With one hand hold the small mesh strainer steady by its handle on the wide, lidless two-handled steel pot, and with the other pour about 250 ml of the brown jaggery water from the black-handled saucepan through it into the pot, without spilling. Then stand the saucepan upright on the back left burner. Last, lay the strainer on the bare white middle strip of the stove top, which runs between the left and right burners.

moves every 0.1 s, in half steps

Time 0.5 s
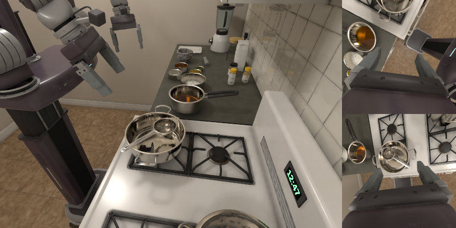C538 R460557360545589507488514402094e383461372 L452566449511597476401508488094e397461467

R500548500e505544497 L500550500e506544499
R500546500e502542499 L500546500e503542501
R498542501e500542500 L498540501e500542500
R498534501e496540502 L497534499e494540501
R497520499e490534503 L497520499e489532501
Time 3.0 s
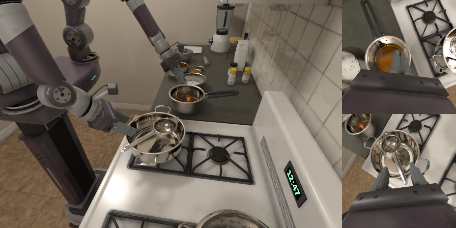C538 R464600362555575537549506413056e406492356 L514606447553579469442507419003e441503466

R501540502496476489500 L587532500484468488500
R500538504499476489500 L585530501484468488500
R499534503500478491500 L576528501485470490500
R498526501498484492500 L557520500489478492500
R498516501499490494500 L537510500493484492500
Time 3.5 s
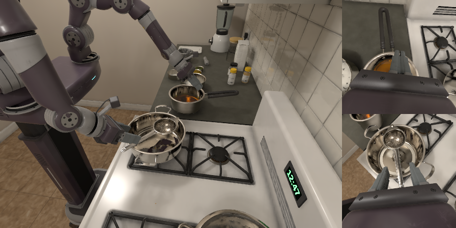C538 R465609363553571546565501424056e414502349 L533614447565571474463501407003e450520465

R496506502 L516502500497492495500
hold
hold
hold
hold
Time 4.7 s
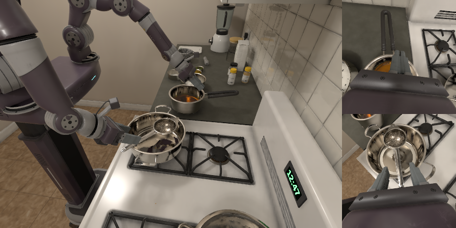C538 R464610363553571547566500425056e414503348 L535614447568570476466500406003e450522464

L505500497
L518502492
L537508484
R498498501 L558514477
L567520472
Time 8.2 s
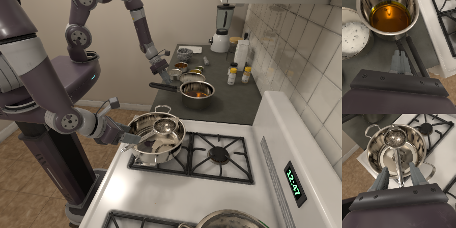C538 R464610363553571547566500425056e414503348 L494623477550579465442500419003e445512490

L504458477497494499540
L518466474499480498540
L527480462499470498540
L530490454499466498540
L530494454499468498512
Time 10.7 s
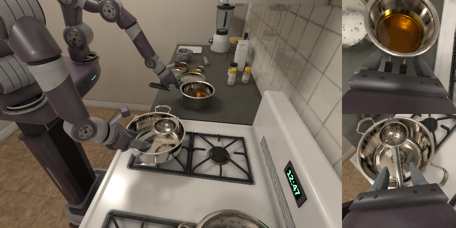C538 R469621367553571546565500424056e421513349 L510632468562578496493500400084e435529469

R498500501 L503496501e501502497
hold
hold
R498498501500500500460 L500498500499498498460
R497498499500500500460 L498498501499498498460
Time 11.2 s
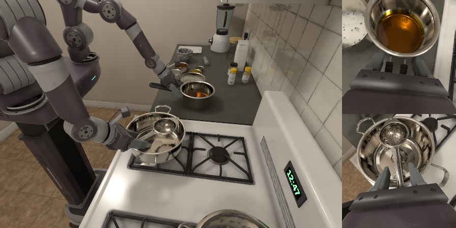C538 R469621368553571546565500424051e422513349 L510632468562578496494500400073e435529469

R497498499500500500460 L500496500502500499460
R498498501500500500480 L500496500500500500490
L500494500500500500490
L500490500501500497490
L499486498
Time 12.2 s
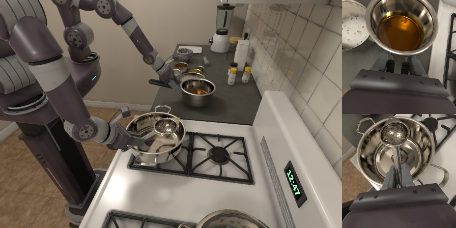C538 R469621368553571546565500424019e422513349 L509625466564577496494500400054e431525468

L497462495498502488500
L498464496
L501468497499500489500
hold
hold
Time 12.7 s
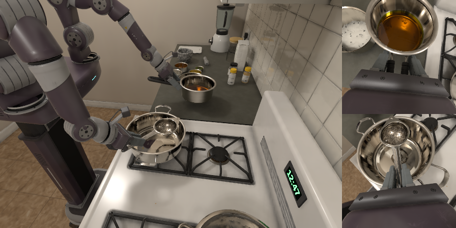C538 R469621368553571546565500424019e422513349 L509620465565576495493499400054e428521467

L498490501499500489500
L499488503498500488500
hold
L498490501500500491500
L498490501
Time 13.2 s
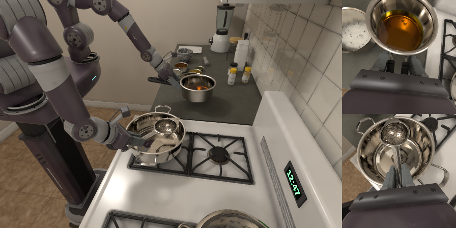C538 R469621368553571546565500424019e422513349 L509620465567574495493499400054e428522468

hold
hold
L498490501500500491500
hold
R495498498
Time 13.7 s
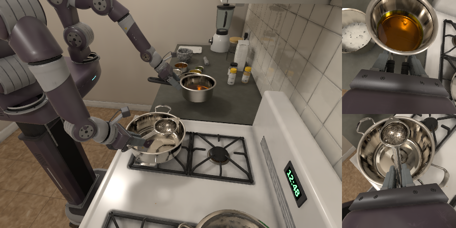C538 R469621368553571546565500424019e422513349 L509620465567574495493499400054e428522468

hold
hold
hold
L496486497500502491500
L494478497501504490500e503488501
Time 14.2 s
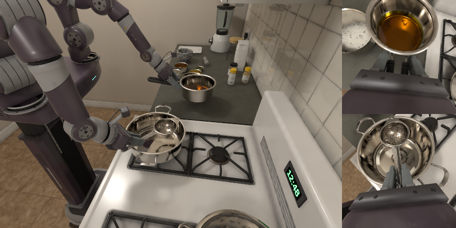C538 R469621367553571546565500424019e421513348 L509620465567574494493499400054e427521468

Re495506503 L493468499501510490500e507474505
L492462502501514493500
L488458502502518495500
L488450500502520492500
L486448496501524490500
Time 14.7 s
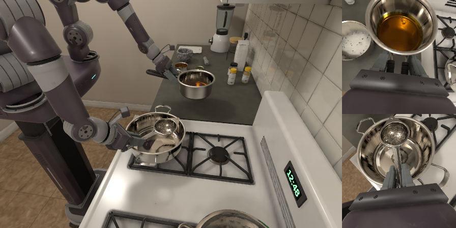C538 R469621368553571546565500424019e421513349 L506612464566574484476500403054e429511470

L483448494501528493500
L479454491501528493500
L480460488500528491500
L480466484501528493500
L478470480502528495500
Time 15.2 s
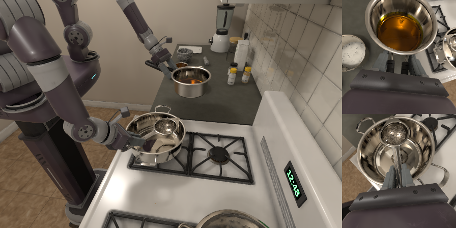C538 R469621368553571546565500424019e421513349 L500602460557575465446501416054e429501474

L478472476502526495500
L477472471503526494500
L477472467506526494500
L478472464507528496500
L481472460507526496500
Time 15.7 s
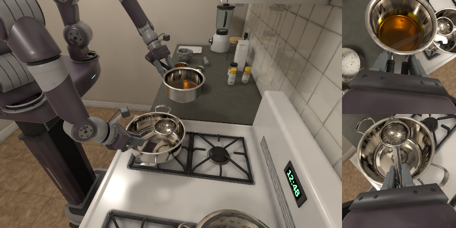C538 R469621367553571546565500424019e421513349 L494597452544580458425506434054e428495472

L481472458508526498500
L481472458510526497500
L480472459508526498500
L480472459508526498500
L481472458508526498500
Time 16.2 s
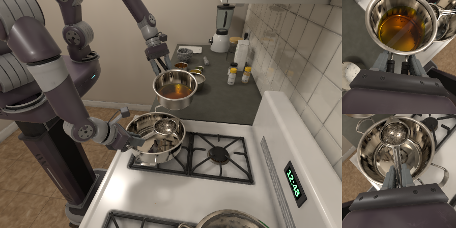C538 R469621367553571546565500424019e421513349 L490593442531587461412511454054e428489466

L483472461506522499500
L486472467504520498500
L486476471501518497500
L489478476499514498500
L491482484499508498500
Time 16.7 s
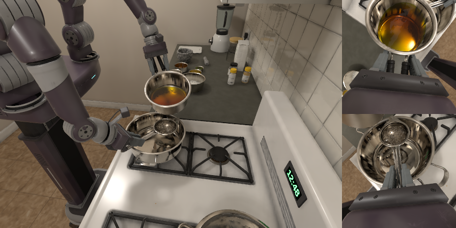C538 R469621367553571546565500424019e421513349 L486589433522591466404513473054e427485461

L494484489496506497500
L496486493493504499500
hold
L498488501490498499500
hold
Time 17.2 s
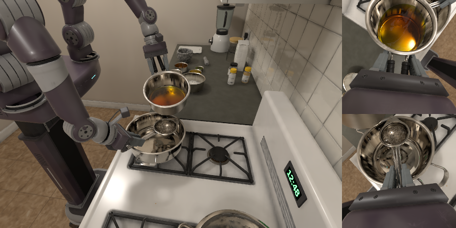C538 R469621367553571546565500424019e421513349 L486589432519591464404511476054e427485461

hold
L497490499495500498500
hold
L498488501493500499500
hold
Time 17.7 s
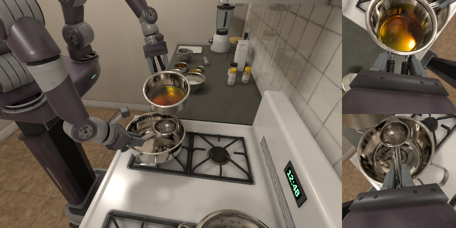C538 R469621367553571546565500424019e421513349 L486588432518591464403510476054e427485461

hold
L497490499
hold
hold
hold
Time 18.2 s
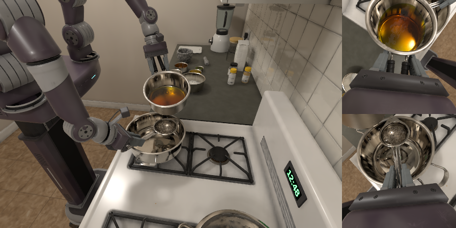C538 R469621367553571546565500424019e421513349 L486589432519591464403510476054e427485461

L497490495496500497500
L497486490499500498500
L496480489502500499500
L497474486504500498500
L496470484507500496500
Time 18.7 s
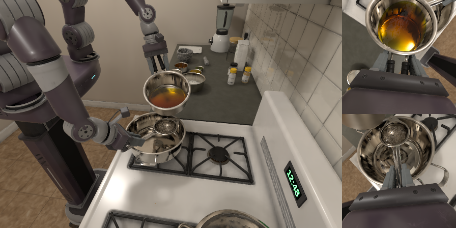C538 R469621367553571546565500424019e421513349 L486587430519595474404513476054e426484459

L494468485510502497500
L494470485510502497500
L496474484505500497500
L495480491506502499500
L497484495504502498500
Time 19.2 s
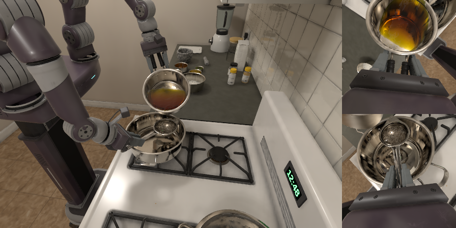C538 R469621367553571546565500424019e421513349 L486583428519598490404517479054e424482454

L496484493501502497500
L496486497503498496500
L496486493498500496500
L497486495496502497500
L498486496501500497500
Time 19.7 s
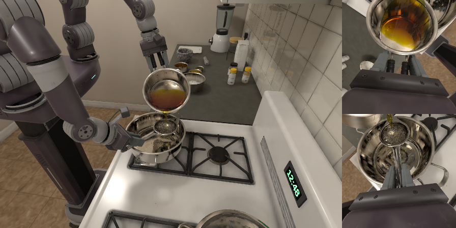C538 R469621367553571546565500424019e421513349 L486581427520598496404518481054e424482453

hold
L498488496498500496500
L496488497501500497500
L495486496
L494488494496502497500
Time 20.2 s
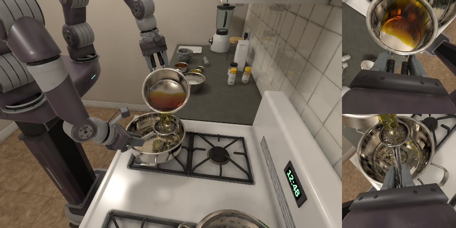C538 R469621367553571546565500424019e421513349 L486580426519598499404519481054e424482452

L498488496498500496500
L496488497499500498500
L495488496497502499500
L498488496500500496500
L497490495499500498500
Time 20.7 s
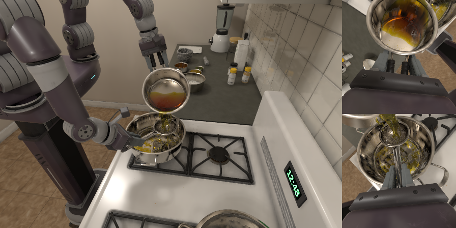C538 R469621367553571546565500424019e421513349 L486580425520598502404520482054e424483450

L495488496499500498500
L496488497
L495488496497500499500
L498490496499500498500
L498490496501500497500
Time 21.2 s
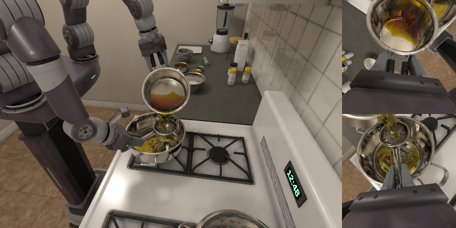C538 R469621367553571546565500424019e421513349 L486579424520598505404521482054e424483449

L495488496499500498500
L497488495501500497500
hold
L495492496499500498500
L496490497501500497500
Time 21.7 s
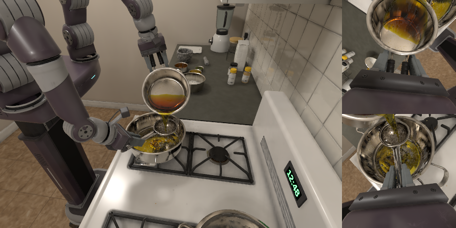C538 R469621367553571546565500424019e421513349 L486578422521597509404522483054e424483448

L497490495
L497490495499500498500
L497490495
L496490489499500498500
L497490490501500497500
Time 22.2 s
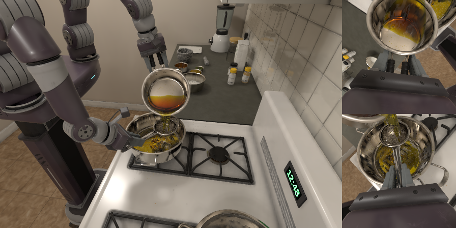C538 R469621367553571546565500424019e421513349 L486577420521597512404523484054e425484446

L497492490
L496492493496502500500
L497490499493500499500
L498492508487498498500
L499498514480500497500
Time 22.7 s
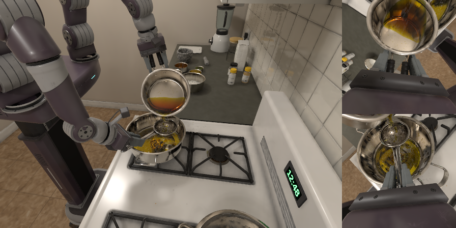C538 R469621367553571547566500424019e421513349 L486577419520598507404521483054e424484447

L498502522478500498500
L498506526479498500500
L498502522486498499500
hold
L498492501496500497500
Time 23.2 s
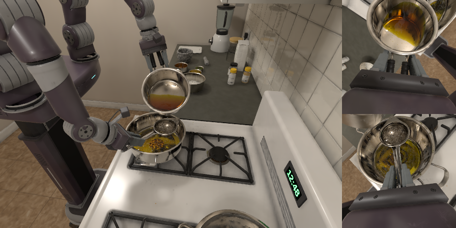C538 R469621367553571546565500424019e421513349 L486580424520598494404518480054e423482452

hold
hold
hold
hold
L497496506493500499500
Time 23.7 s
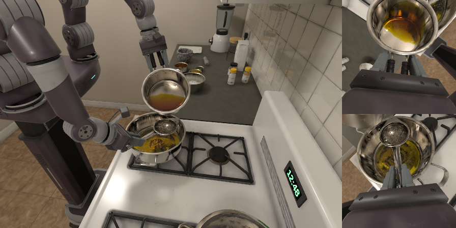C538 R469621367553571546565500424019e421513349 L486580424520598492404518480054e423482452

L497502511488500500500
L498508522483500498500
L499514528477500499500
L505520529470498500500
L512524525470496499500
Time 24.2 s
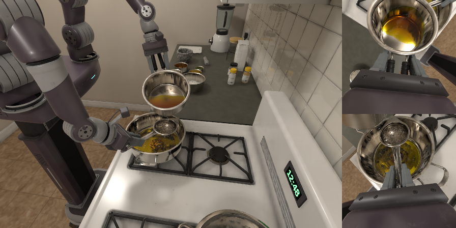C538 R468621367553571546565500424019e421513349 L487586429519594471403512477054e426483458

L525524512470496499500
L539524492470494499500
L551524472470492499500
L559524458470492500500
L561520453470494500500
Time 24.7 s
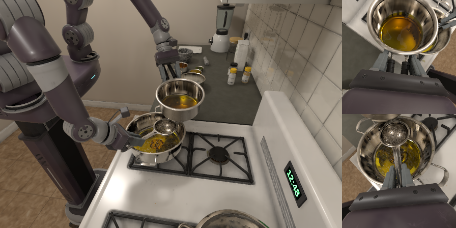C538 R469621367553571546565500424019e421513349 L500594423521582447405505469054e440494460

L563518452471492498500
L562514450474492498500
L558512448479492500500
L558506443486492499500
L559502440492492498500
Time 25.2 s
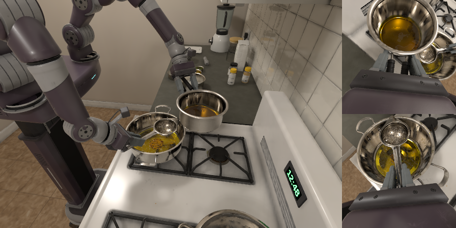C538 R469621367553571546565500424019e420513349 L518601409527574438408500460054e453508456

L558500439492494498500
L555504442492494498500
L548514451494494497500
L540526457494496497500
L528542468493498499500
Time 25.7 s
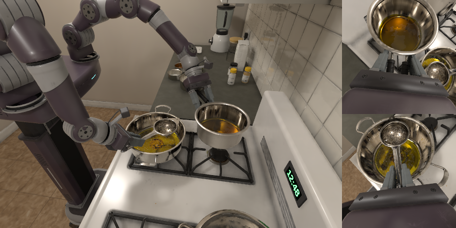C538 R469621367553571546565500424019e420513349 L532608395530573439411500455054e461521447

L517554481495498498500
L510556490
L505552493
L502540495497502499500
L499528498500500500500
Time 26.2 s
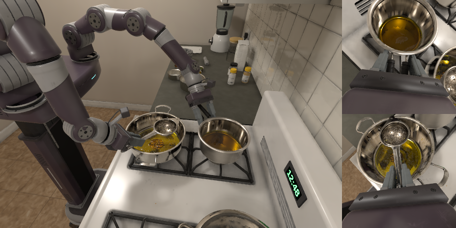C538 R469621367553571546565500424019e420513349 L535623393530574440411500455054e466536444

L499516498497500499500
L499508498497500499500
L498504501
L496510502506500503524
hold
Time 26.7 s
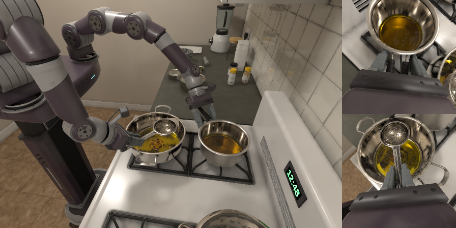C538 R468621367553571546565500424019e421513349 L535627392529577443411500455074e466539443

hold
hold
hold
hold
hold
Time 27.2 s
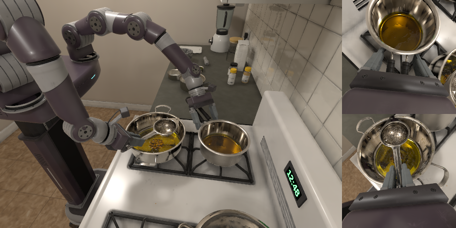C538 R468621367553571546566500424019e421513349 L535627392529577443411500455078e466540443

R498490501 L496496505
R499480498 L491488509
R499464494 L487472518
R498452488499502498500 L484456525500500500516
R496450477500508500500 L483444528
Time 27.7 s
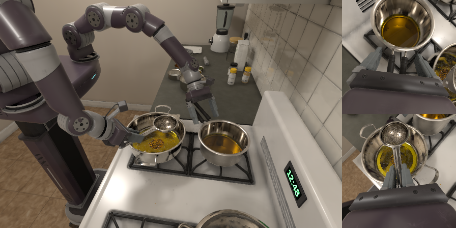C538 R469613365554571545564500423019e417507350 L533620396529577443411500454094e465533445

R500456463502514499500 L483436528
R501468444502522499500 L482428530500498500500
R501478431500530500500 L477426533497496499500
R503488423499532498500 L469430540495488498500
R504498420499534498500 L461434549494480497500
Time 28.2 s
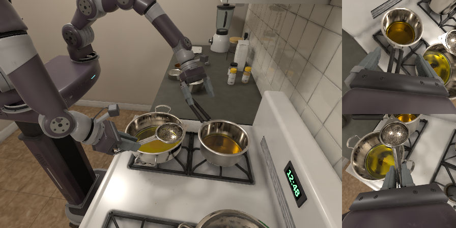C538 R470607347564570531544500410019e411502347 L527602406535574443415500448094e458515451

R505508417500536500500 L455438555493476495500
R508516418500534500500 L454444553491474496500
R509532429499528498500 L463460541494478497500
R509548445499524494500 L476476527496486497500
R507566462500516491500 L487488514
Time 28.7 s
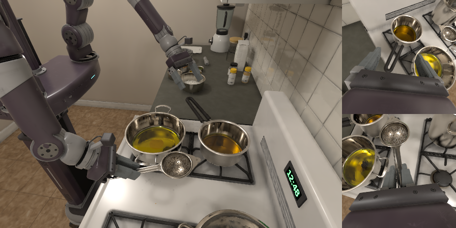C538 R473616329571569514519501402019e412510339 L518590416549569447426500433094e443501457

R504580477500510491500
R500588488500506488500
R499586494500504488500
R498570496500504491500
R497556499
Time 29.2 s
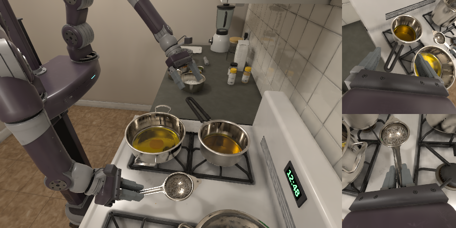C538 R474638325577562512514500401019e416532331 L518590416548570447426500433094e442500457

R496540502499502498500
R496524502
R497514504499500498500
R499508503499500498531
hold
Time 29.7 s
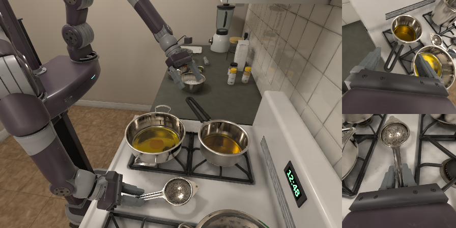C538 R473644325578562511514500401040e417540329 L518590416548570447426500433094e443500457

hold
hold
hold
hold
hold
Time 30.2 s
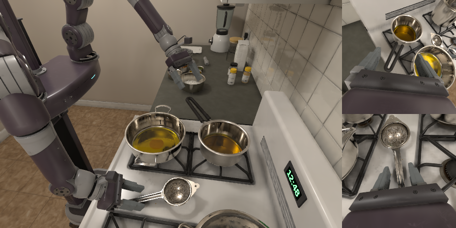C538 R473643325578561511514500401050e417540329 L518590416548570447426500433094e443500457

hold
R499498503 L497498504
hold
R499496503 L497498504
hold
